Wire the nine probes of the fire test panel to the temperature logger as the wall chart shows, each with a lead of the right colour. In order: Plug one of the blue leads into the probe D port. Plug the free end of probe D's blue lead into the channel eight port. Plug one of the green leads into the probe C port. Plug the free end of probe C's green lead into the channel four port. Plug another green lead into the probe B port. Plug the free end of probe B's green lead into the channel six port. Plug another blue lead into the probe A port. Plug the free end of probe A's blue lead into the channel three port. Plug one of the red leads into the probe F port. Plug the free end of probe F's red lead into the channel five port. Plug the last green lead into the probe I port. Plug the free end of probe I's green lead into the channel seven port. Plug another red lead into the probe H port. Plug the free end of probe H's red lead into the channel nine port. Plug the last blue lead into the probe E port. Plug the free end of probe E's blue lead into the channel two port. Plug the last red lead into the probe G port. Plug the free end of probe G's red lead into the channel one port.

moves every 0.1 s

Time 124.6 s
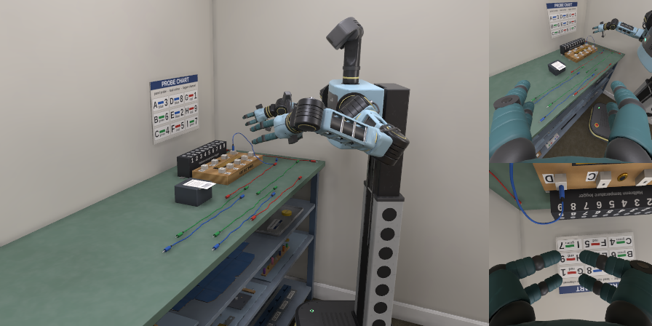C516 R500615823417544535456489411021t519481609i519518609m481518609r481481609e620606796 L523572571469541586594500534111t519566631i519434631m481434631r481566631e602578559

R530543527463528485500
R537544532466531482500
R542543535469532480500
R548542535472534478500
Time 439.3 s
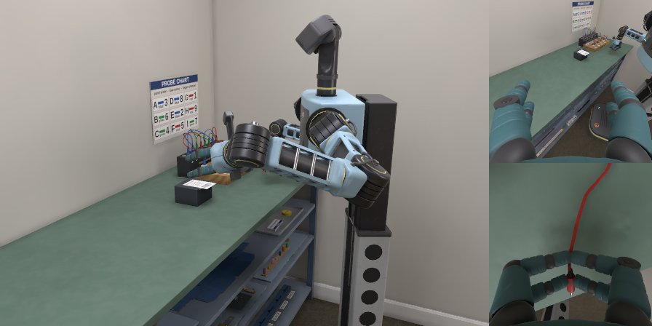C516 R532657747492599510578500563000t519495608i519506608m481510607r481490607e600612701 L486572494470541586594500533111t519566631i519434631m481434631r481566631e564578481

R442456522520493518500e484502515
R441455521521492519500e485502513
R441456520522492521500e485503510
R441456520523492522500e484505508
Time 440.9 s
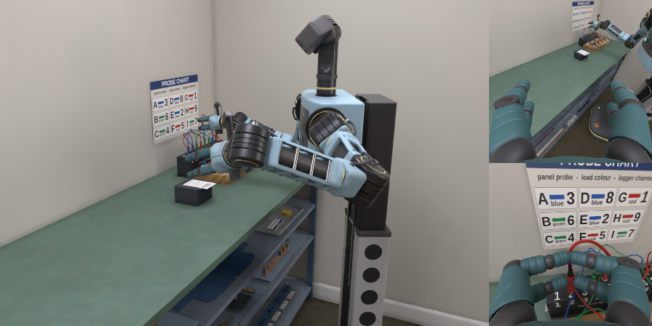C516 R444604774418510556556500583000t519495607i519506608m481510607r481490607e556619712 L486572494470541586594500533111t519566631i519434631m481434631r481566631e564578481

R437527511504503506500
R450543506501502501500
R466552502499501499500
R481549500
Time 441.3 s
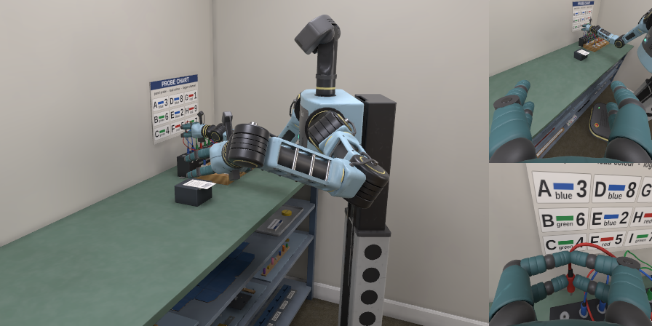C516 R426615778419504558558500581000t519495607i519506608m481510607r481490607e535619705 L485572494470541586594500533111t519566631i519434631m481434631r481566631e564578481

R492540499
R497530498
R500524498
R500518499
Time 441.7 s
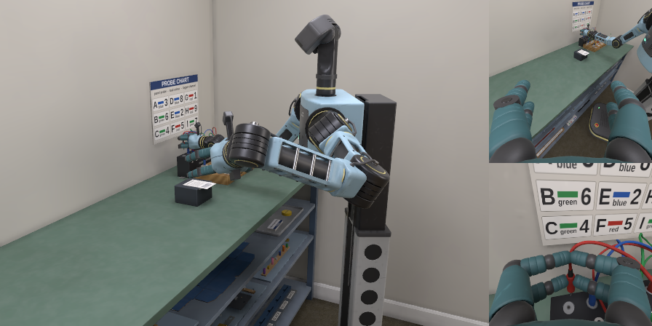C516 R423626777419505558558500581000t519495607i519506608m481510607r481490607e531619702 L486572494470541586594500533111t519566631i519434631m481434631r481566631e564578481

R501511500
hold
hold
R501500500
hold
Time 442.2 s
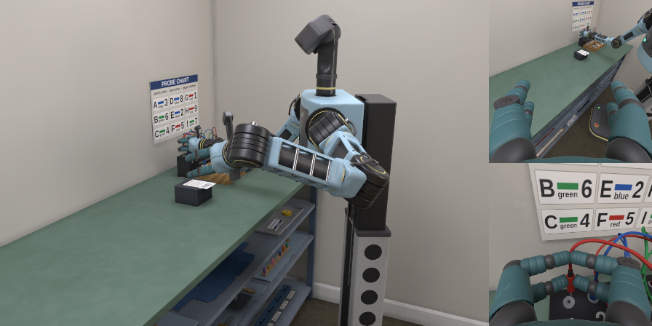C516 R423629777419505558558500581000t519495607i519506608m481510607r481490607e530619701 L486572494470541586594500533111t519566631i519434631m481434631r481566631e564578481

R501500500
R501502499
R501503498
R501505498
R502505498
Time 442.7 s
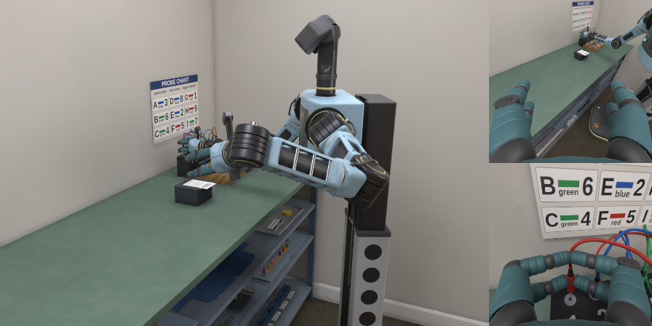C516 R423631776419506558558500581000t519495607i519506608m481510607r481490607e530619700 L486572494470541586594500533111t519566631i519434631m481434631r481566631e564578481

R502505498
R502506499
R501506500
R501507500
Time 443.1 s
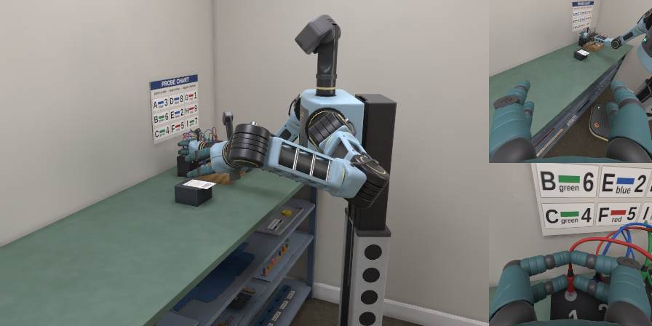C516 R423633776419505558558500581000t519495607i519506608m481510607r481490607e530619700 L486572494470541586594500533111t519566631i519434631m481434631r481566631e564578481

R501506500
R501508500
R501509501499500500500
R501511501
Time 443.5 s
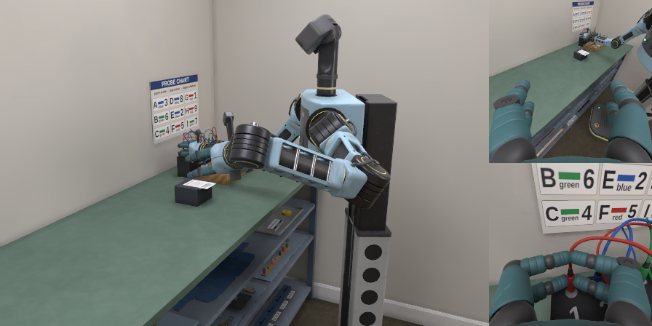C516 R424634776419505558558501581000t519495607i519506608m481510607r481490607e529619699 L486572493470540586594500533111t519566631i519434631m481434631r481566631e564578481

R501510501
R501512501
hold
hold
